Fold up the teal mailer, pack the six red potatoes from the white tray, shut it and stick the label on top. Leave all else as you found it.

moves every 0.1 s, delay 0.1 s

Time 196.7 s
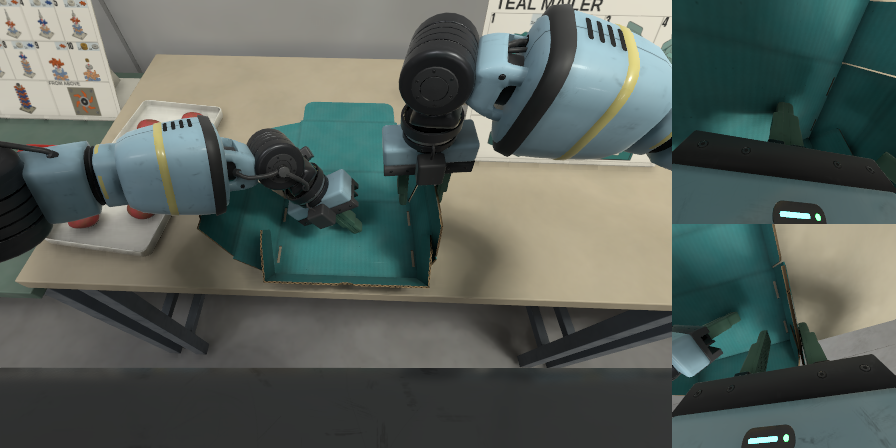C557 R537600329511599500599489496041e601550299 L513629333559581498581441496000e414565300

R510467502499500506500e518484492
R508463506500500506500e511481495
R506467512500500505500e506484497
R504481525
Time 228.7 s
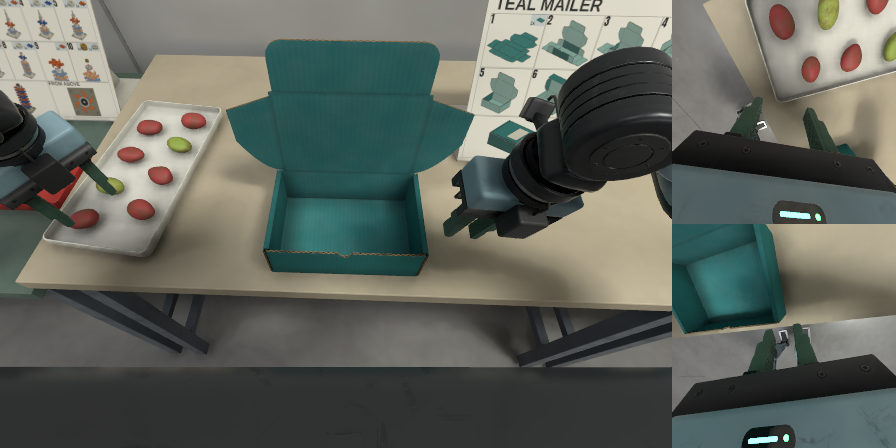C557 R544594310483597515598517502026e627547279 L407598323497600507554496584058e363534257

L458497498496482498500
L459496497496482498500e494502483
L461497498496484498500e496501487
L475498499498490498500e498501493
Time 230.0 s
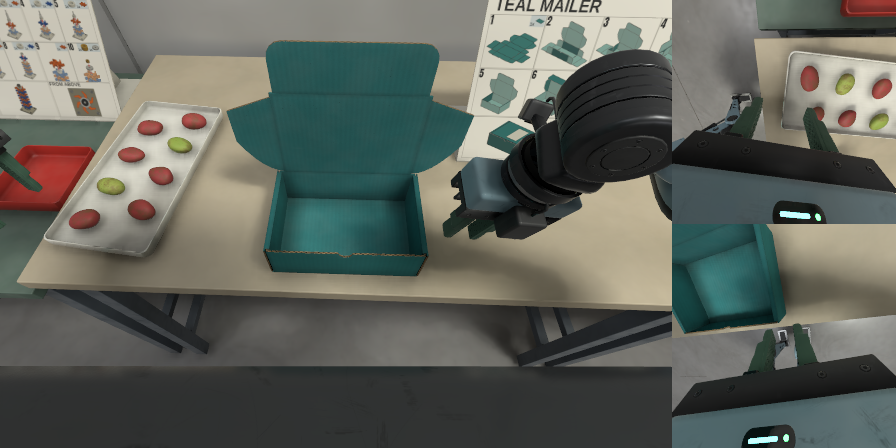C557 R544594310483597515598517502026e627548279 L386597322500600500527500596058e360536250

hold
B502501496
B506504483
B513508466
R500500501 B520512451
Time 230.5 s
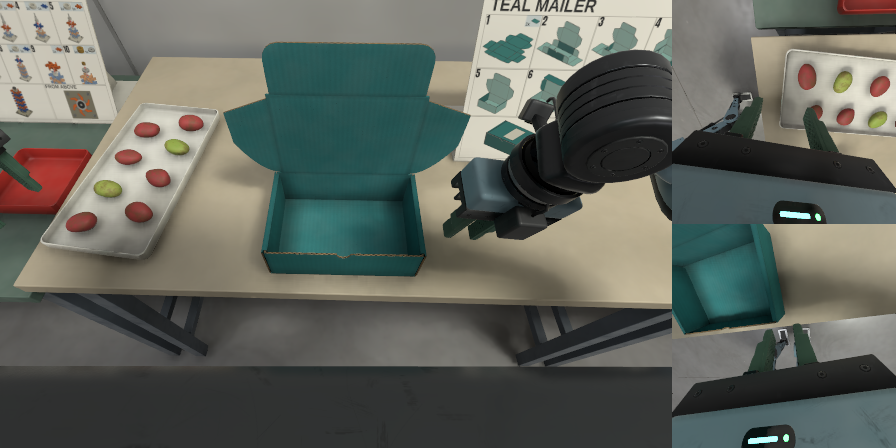C557 R544594310483597515598517502026e628548279 L386596322500600500527500596058e360536254

L499501502 B523515442
B524515440
B521513447
B516509460
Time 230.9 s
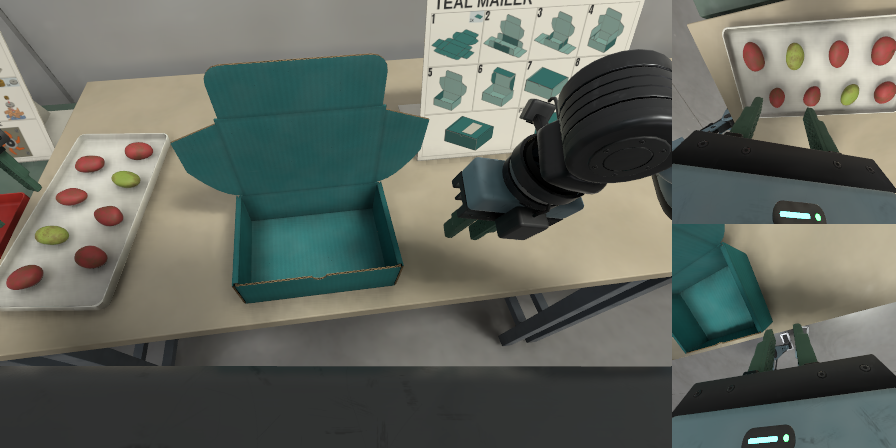C557 R545594309483597515599517502026e628548278 L386597322500600499527501596058e361536253

B508505478
hold
hold
hold
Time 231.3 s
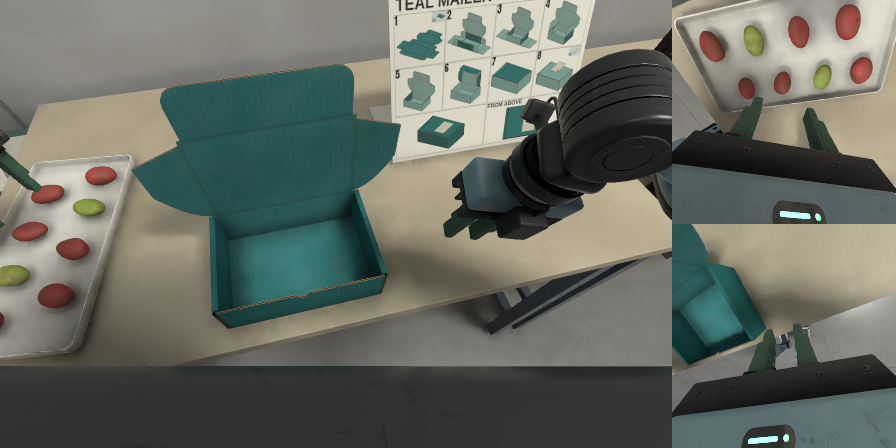C557 R544594309483597515598517502026e627548279 L386596322500600499527501596058e360536249

hold
hold
hold
hold
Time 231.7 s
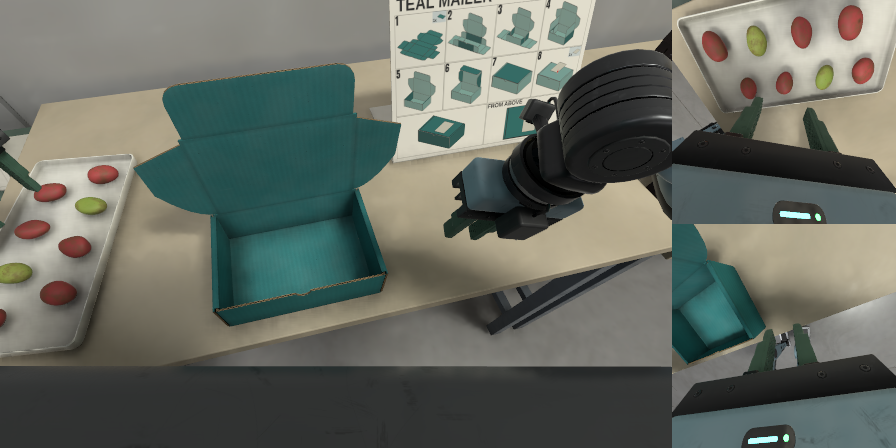C557 R544594309483597515598517502026e627548279 L386596322500600500527501596058e360536249

L500514500500500500497
L501529500500500500497
L501536500
L500533500501500500500
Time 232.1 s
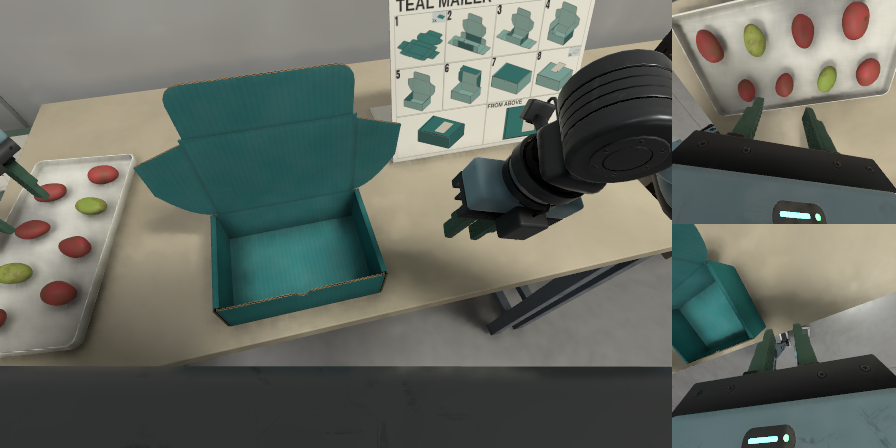C557 R544594309483597515598517502026e627548279 L387604322500600499527501596055e361539251

L500520499
hold
hold
L501515500500500500497
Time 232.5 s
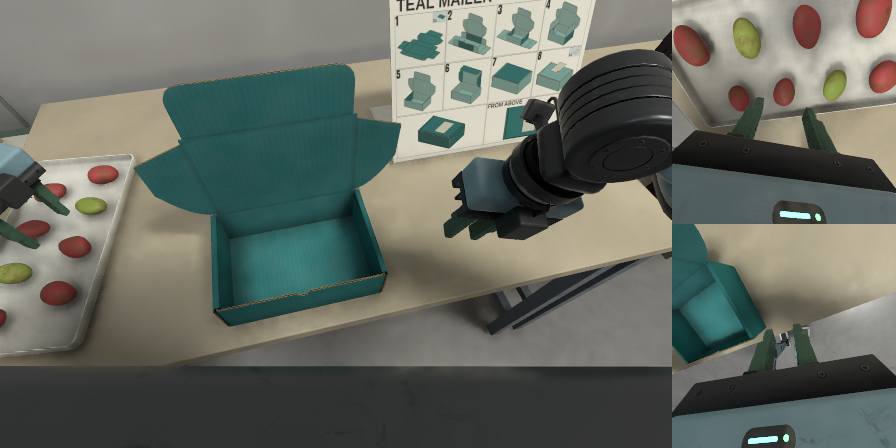C557 R544594309483597515598517502026e627548279 L387612322500600500527500596055e361540251

L503530500
L503532500
L501525500
L500522500e502502505
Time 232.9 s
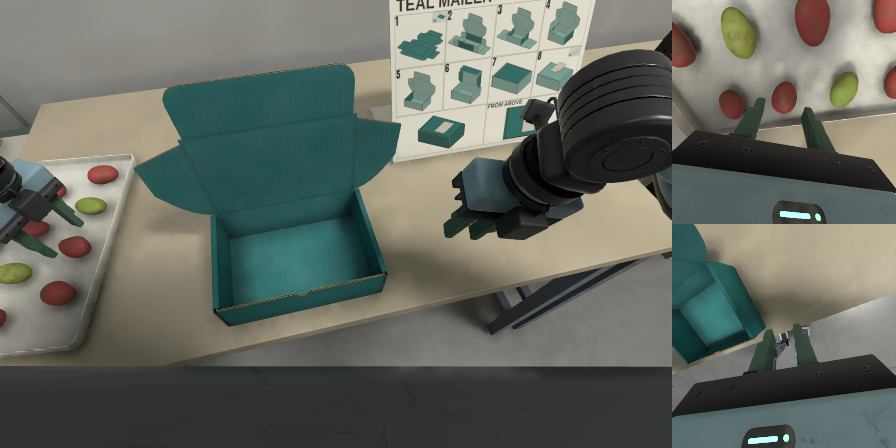C557 R545594309483597515598517502026e627548279 L388623322500600500527500596052e362543254

L500519500e502501505
L501511500
hold
hold
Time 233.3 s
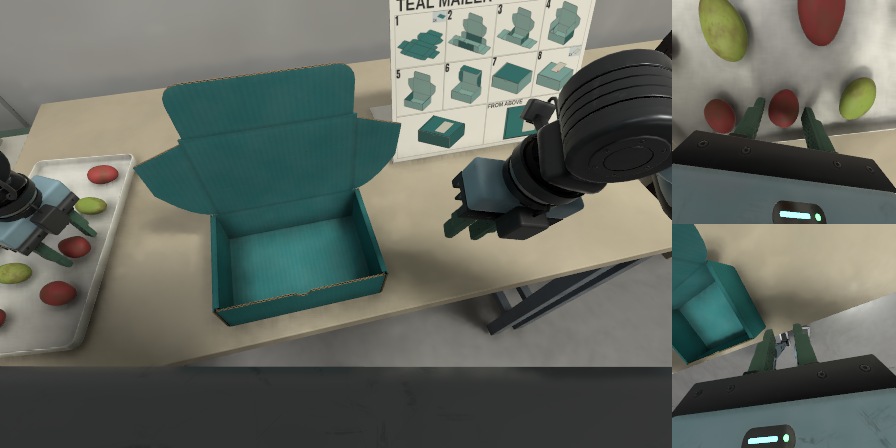C557 R544594309483597515598517502026e627547279 L388629322500600500527500596052e362543256

L499499500500500500472
hold
L500500500
hold
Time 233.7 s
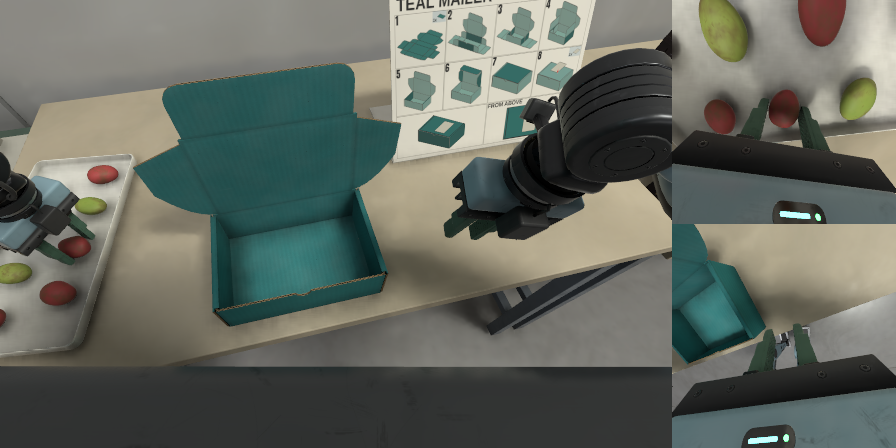C557 R544594309483597515598517502026e627547279 L388629322500600500527500596037e362543255

hold
hold
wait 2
L500477500
L501455500500501500500
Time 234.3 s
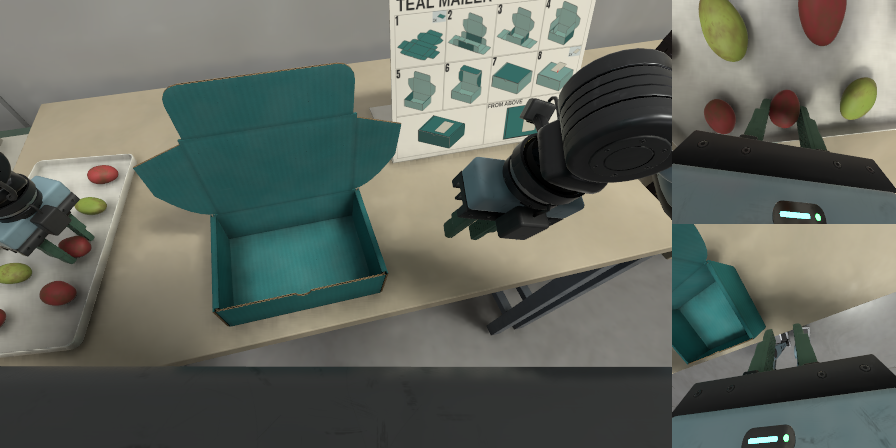C557 R545594309483597515598517502026e628547279 L388625322500600500527500596037e362542254

L504454498500504500500
L507465495500508501500
L511479492501513501500
L514489490502516501500
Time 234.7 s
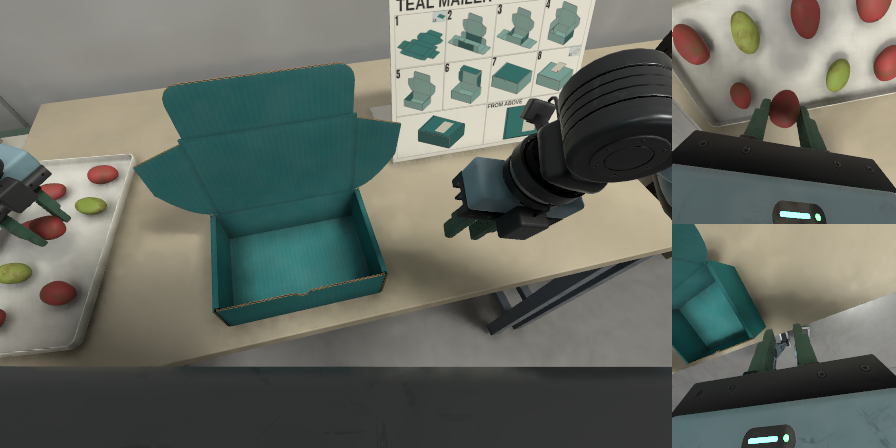C557 R544594309483597515598517502026e627547279 L391609320499600501539499592037e360540250

L516494489502518502500
L517495488502519502500
L517495488501519501500e498498495
L517495488501519501500e499496497
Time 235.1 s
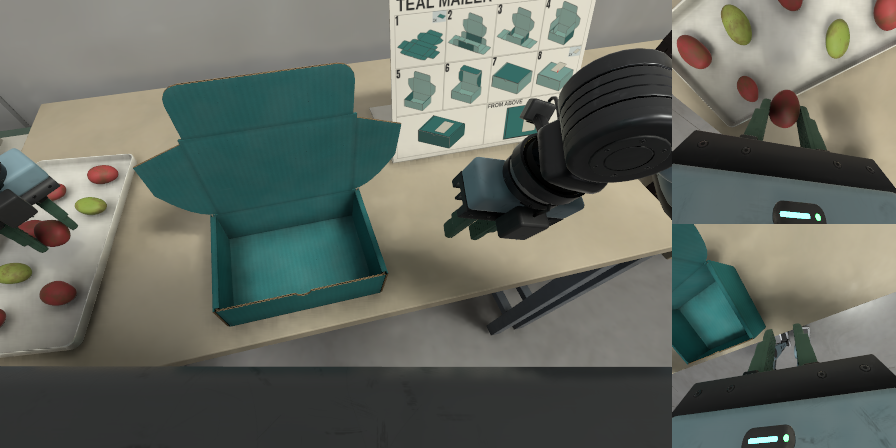C557 R544594309483597515598517502026e627547279 L398607315497600505563498578037e359540247

L517496488502519502500
L517496488502518502500
L516496488501518501500
L517495488501519501500
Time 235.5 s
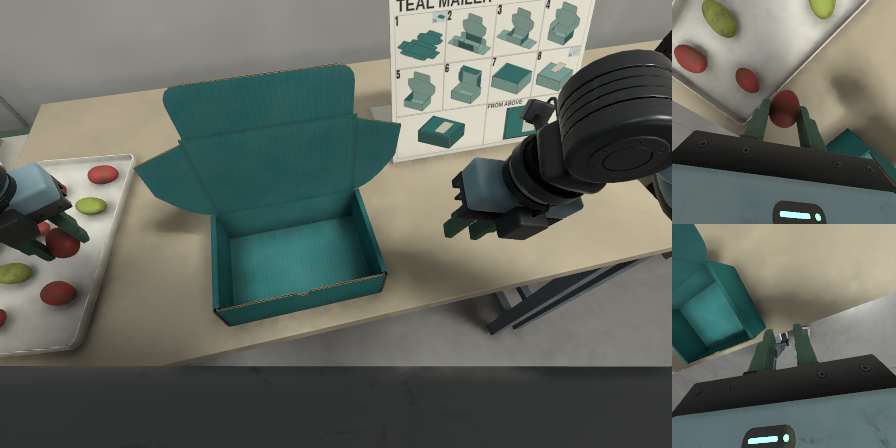C557 R544594309483597515598517502026e627548279 L405605309496600509582498557037e359539245

L518495489502518501500
L520496490502517501500
L525497492501515501500
L530497495501513501500
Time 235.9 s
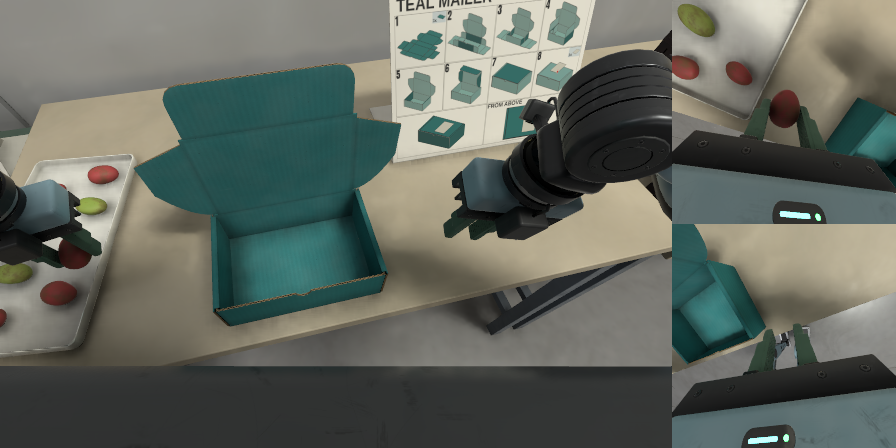C557 R545594309483597515598517502026e628548279 L414604305497599512594499534037e359539247

L535498499501510501500e511489530
L541499503501507501500
L547500506
L551501508500501500500
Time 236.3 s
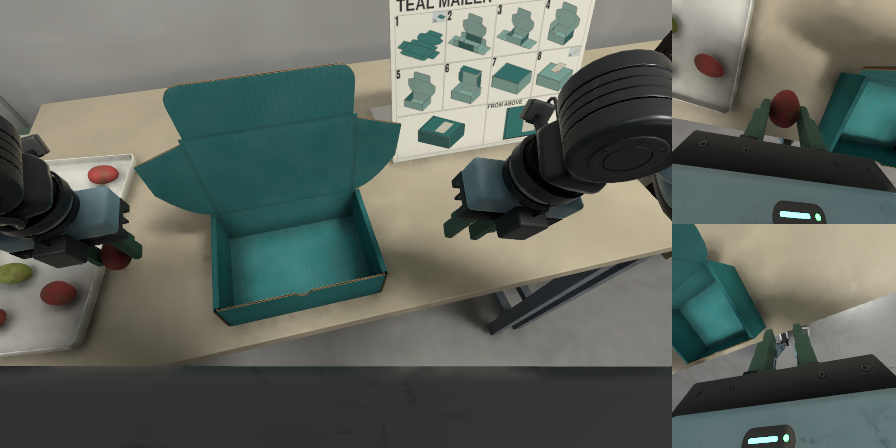C557 R544594309483597515599517502026e627548279 L432603306496599514597500523037e367534263

L552501511e536490551
L553501513e540491548
L553501514e543495544
L552502516e547498540
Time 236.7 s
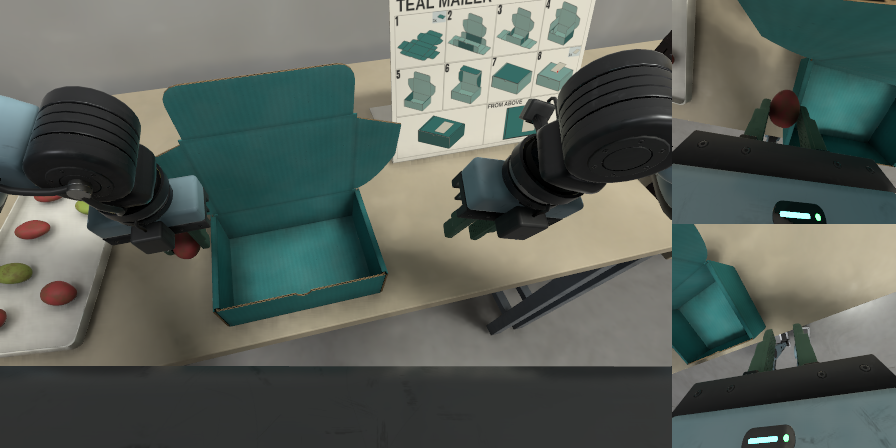C557 R544594309483597515599517502026e627548279 L455604311497599513597500523037e385531285

L552502518e548500535
L552501519e549500530
L551501520e549500525
L551502519
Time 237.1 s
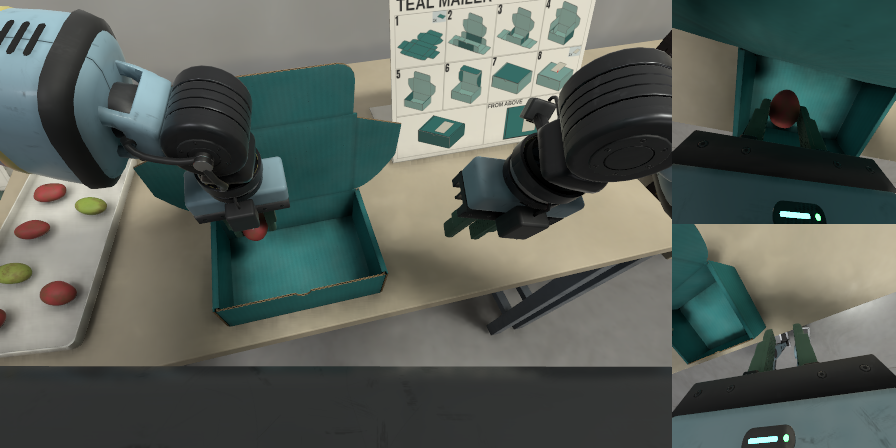C557 R544595309483597515599517502026e627548279 L478605319496599513597500523037e406531299

L551501520
L548502519
L529501512
L509500504
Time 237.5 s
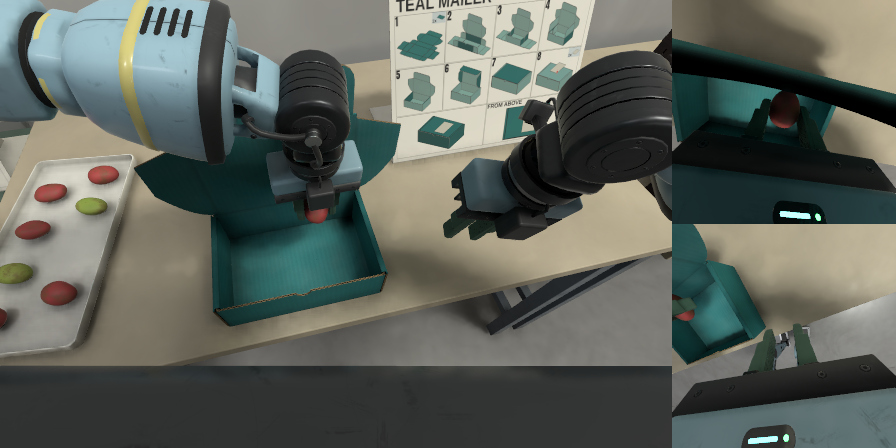C557 R544595309483597515598517502026e627548279 L497605326496599513597500523037e425533305

hold
hold
hold
hold
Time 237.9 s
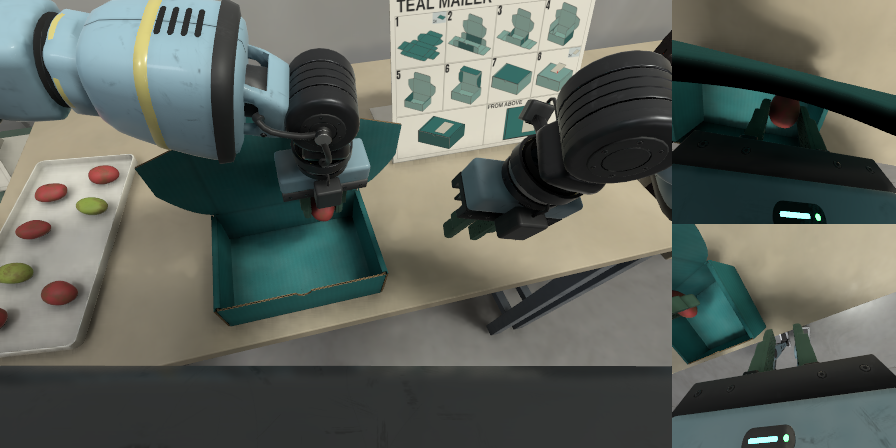C557 R544595309483597515598517502026e627548279 L497605326497599513597500523037e425533305

L498519501
L497538501
L498544500
L500539500e507519502
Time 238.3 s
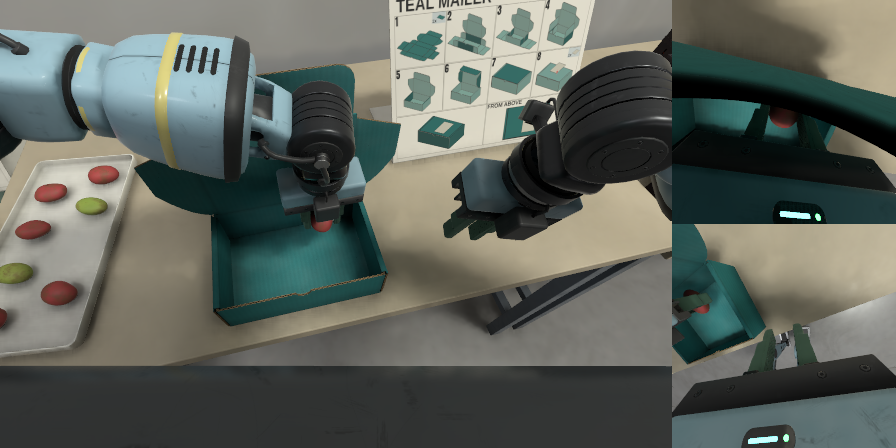C557 R545595309483597515598517502026e628548279 L497618327497599513597500523037e426541306

L501532500
L500523500501500500512
L500512500
hold
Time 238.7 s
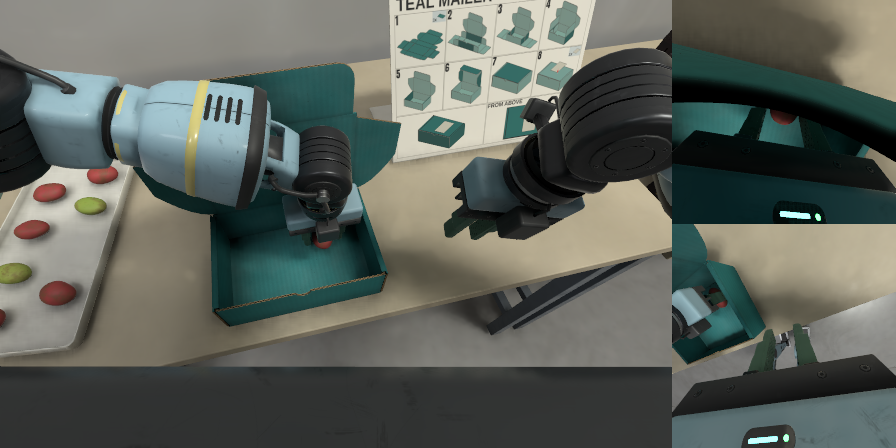C557 R545594309483597515598517502026e627547279 L497628326497599514597500523049e428546306

hold
L500496500
L499476500
L499456500
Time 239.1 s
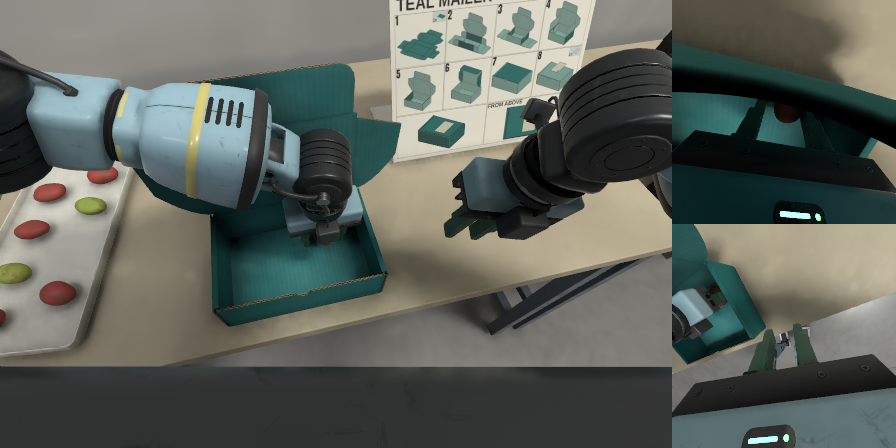C557 R544594309483597515598517502026e627547279 L497624326497599514597500523049e427543306

L495451498
L488458495
L475471491
L463483486
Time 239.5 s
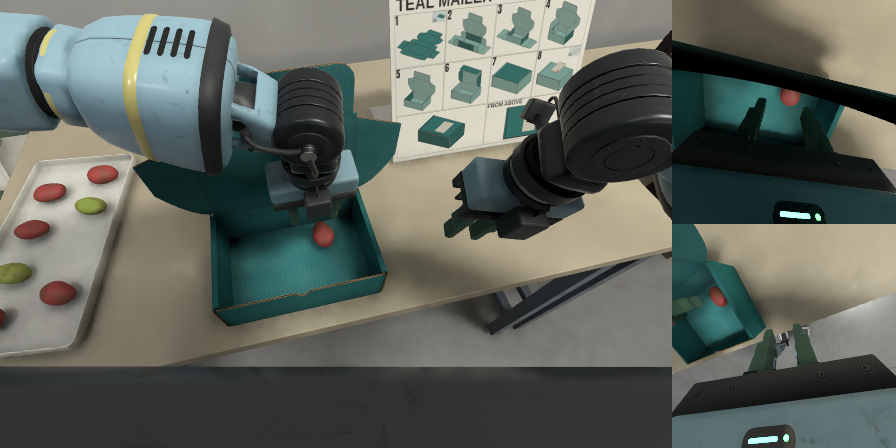C557 R544594309483597515598517502026e627547279 L491606324497599514597500523049e418533304

L455492482e456490484
L450497481e451493479
L449499481499500500500e450498475
L450500481499499500503e453500472
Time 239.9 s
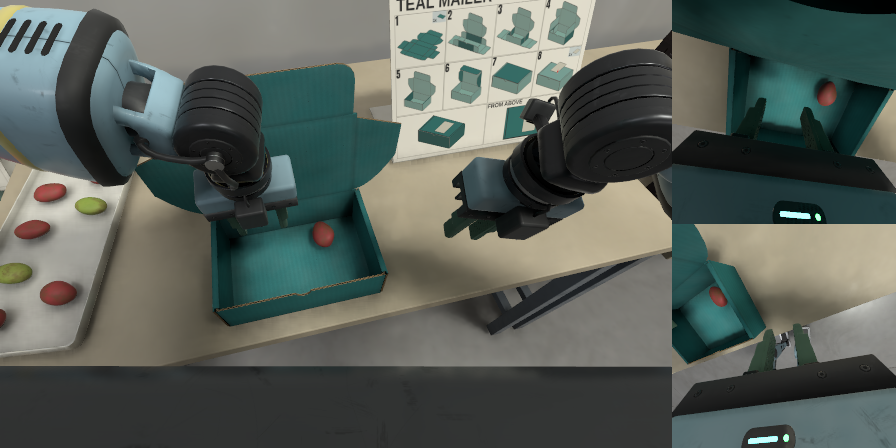C557 R544594309483597515598517502026e627548279 L470604316497599514597499523049e397531295

L452501483499496500500e457501470
L454500486499493500500e460501468
L456501488499490500500
L459501491498487499500
